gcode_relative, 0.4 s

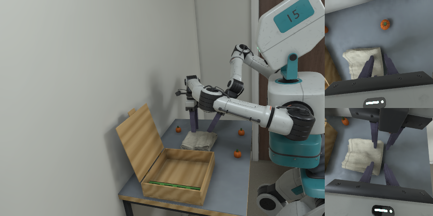R 419 -22 49, 50 11 -86, 4 -99 -11, 38. L 506 -18 45, 0 11 -99, 4 -99 -11, 38. Base. Camera 120 1075 609, 43 -83 -34, -90 -41 -14

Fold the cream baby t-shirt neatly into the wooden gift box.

T1 G91 G1 X0.7 Y0.4 Z-7.5
T2 G91 G1 X-0.1 Y-0.6 Z-7.8
